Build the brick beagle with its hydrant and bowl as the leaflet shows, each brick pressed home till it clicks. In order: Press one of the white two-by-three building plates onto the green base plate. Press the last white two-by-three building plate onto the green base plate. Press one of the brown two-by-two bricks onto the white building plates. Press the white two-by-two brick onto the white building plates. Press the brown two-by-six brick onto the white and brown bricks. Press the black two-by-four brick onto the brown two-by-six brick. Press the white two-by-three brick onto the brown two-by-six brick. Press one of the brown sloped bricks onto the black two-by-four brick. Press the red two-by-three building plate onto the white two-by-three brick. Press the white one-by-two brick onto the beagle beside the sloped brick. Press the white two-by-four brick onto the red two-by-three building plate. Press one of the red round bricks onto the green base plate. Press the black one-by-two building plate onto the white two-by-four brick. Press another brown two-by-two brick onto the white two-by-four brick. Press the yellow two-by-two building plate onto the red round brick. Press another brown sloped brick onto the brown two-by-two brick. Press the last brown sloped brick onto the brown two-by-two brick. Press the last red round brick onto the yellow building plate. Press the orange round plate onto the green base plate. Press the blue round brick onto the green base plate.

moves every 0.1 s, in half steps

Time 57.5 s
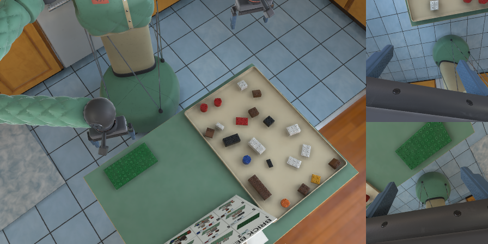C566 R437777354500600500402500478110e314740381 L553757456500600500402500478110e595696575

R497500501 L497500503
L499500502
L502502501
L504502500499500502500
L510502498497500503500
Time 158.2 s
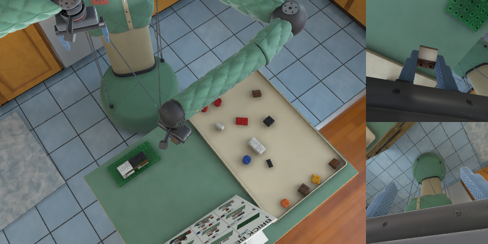C566 R422724414500600500402500478110e303703395 L483808366500600500422500563031e582738448

L405476464497528501500
L406478464498526499500
L410480466500524500500
L414488468500522500500e429500439
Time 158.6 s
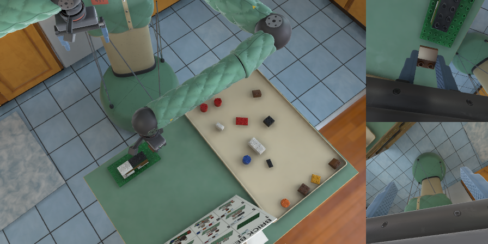C566 R422724414500600500402500478110e303702395 L466804359500600500435500576031e567736433

L424500470499518502500e431504445
L444516479499510502500e446512458
L462528487
L485532495498502499500
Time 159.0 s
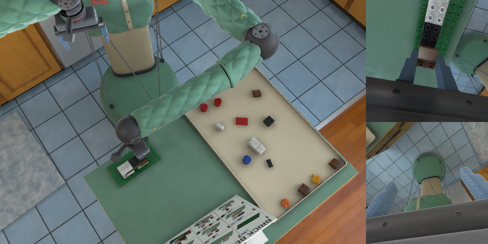C566 R422724414500600500402500478110e303702395 L452807353500600500441500581031e556737424

L497526501
L501518503
L501512503
hold
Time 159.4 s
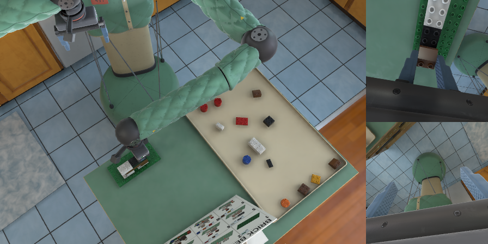C566 R422724414500600500402500478110e303702395 L452811353500600500442500581031e556739423

hold
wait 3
L505500504
hold
hold
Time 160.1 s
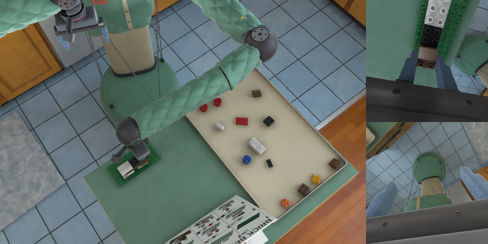C566 R422724414500600500402500478110e303702395 L453811353500600500442500581031e556739424

hold
L500504500
L500508500499500502500
L499508502
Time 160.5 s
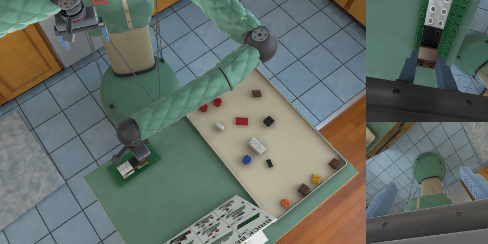C566 R422724414500600500402500478110e303702395 L452812353500600500442500581031e556740424

L501506503
L501506503
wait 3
L501508503
L501512503
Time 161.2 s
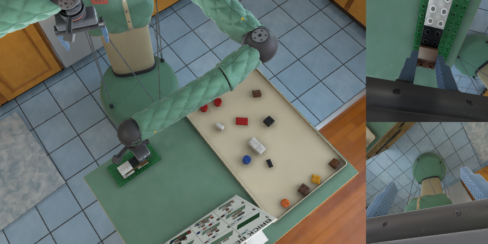C566 R422724414500600500402500478110e303702395 L452813353499600500442500581031e556741424

L501516503
L499518502
hold
hold
L501508503
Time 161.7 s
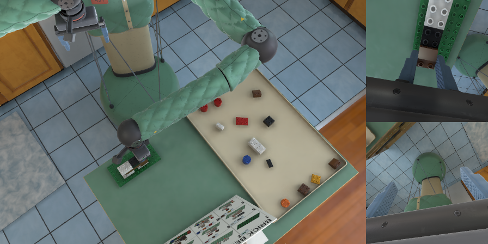C566 R422724414500600500402500478110e303702395 L452813353499600499442500581031e556741424

L501502503
L501500503
hold
hold
hold
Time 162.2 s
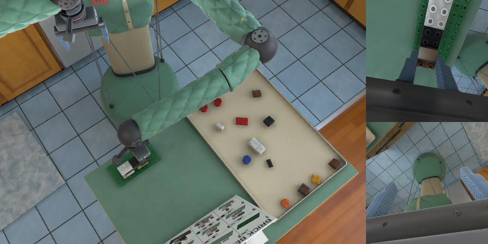C566 R422724414500600500402500478110e303702395 L452813353499600499442500581031e556741424

L501498503500498500510
hold
L499500502500500500500
L499500502
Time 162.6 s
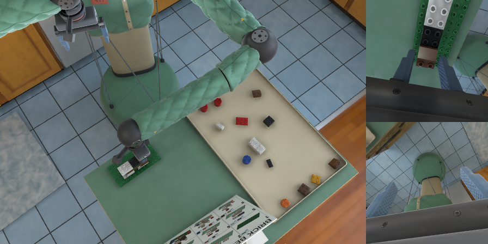C566 R422724414500600500402500478110e303702395 L452813353500600500441500581041e556741424

L501496503
L506478505e501486503
L514462508
L538462517500494500500
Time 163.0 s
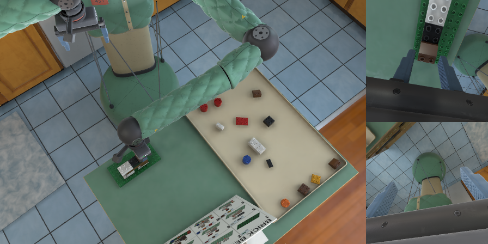C566 R422724414500600500402500478110e303703395 L454809354500600499441500581041e557738425

L566474528500490500500
L589494536500484500500e565500551
L597506542500478500516e571502561
L602512542500474500500e572506565
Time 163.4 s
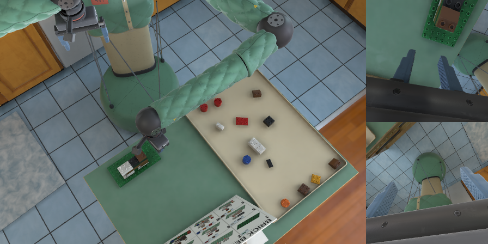C566 R422724414500600500402500478110e303702395 L470806361500600499432501574041e571737436

L602516542502474501500e570512569
L597516542502474501500e564512568
L599516543501472498500e562514572
L597516542501470498500e556510571
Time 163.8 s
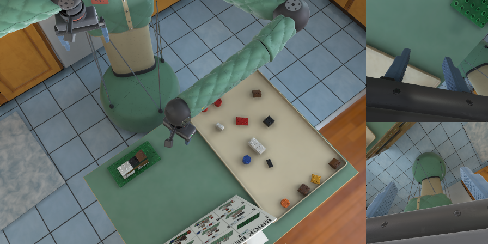C566 R422724414500600500402500478110e303702395 L492809370500600499419500558057e586739453

L597516542500470500500
L598514540500472500500
L600516541501472498500
L596516541501472498500e542510576
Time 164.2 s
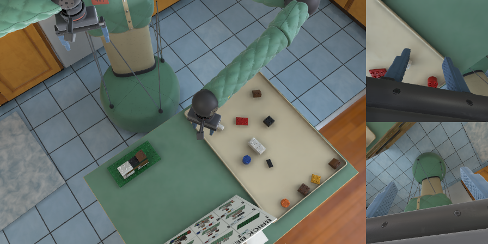C566 R422724414500600500402500478110e303703395 L514813379500600499408500539057e598742472

L596516541500472500500e538510576
L597516542500474500500e533508577
L597520542503474499500
L590520538501476498500
